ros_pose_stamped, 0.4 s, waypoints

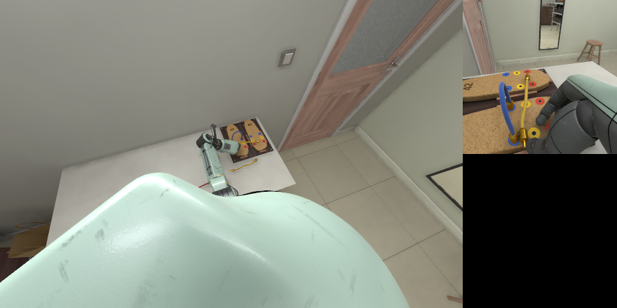R 497 412 868, 46 25 -85, 45 -89 -2, 12, tips 19 34 149, 21 79 149, 8 52 89, -14 48 80. Base. Head 43 60. Camera 78 45 1721, 37 34 -87, 68 -74 0
pose: {position: {x: 0.4971, y: 0.4123, z: 0.8680}, orientation: {x: -0.936, y: -0.221, z: -0.262, w: 0.073}}
gripper: {position: 0.0122}
thumb: {thumb_x: 0.0193, thumb_y: 0.0342, thumb_z: 0.1485}
index: {index_x: 0.0206, index_y: 0.0786, index_z: 0.1492}
middle: {middle_x: 0.0082, middle_y: 0.0523, middle_z: 0.0893}
ring: {ring_x: -0.0136, ring_y: 0.0481, ring_z: 0.0797}
base: {forward: 0.0000, left: 0.0000, turn_left: 0.000}
head: {pan: 0.743, tilt: 1.049}

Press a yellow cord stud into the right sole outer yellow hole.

pose: {position: {x: 0.4976, y: 0.4116, z: 0.8896}, orientation: {x: -0.936, y: -0.223, z: -0.264, w: 0.070}}
thumb: {thumb_x: 0.0201, thumb_y: 0.0342, thumb_z: 0.1489}
index: {index_x: 0.0202, index_y: 0.0782, index_z: 0.1500}
middle: {middle_x: 0.0082, middle_y: 0.0522, middle_z: 0.0893}
ring: {ring_x: -0.0136, ring_y: 0.0481, ring_z: 0.0795}
base: {forward: 0.0000, left: 0.0000, turn_left: -0.001}
